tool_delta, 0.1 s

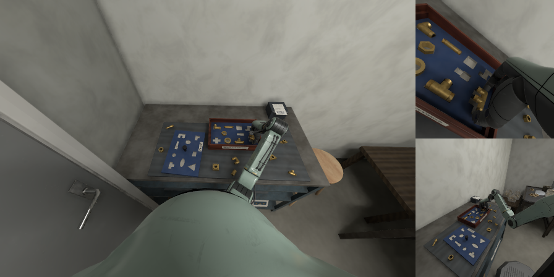R 286 685 532, 0 100 0, 2 0 100, 34, tips 19 19 149, 19 90 150, 8 54 76, -13 52 67. Base. Camera 1544, 0 80 60, 100 0 0

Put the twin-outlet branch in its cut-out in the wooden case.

R500500502500500500485t501514498i502487498m500499501r500500500 B500500500
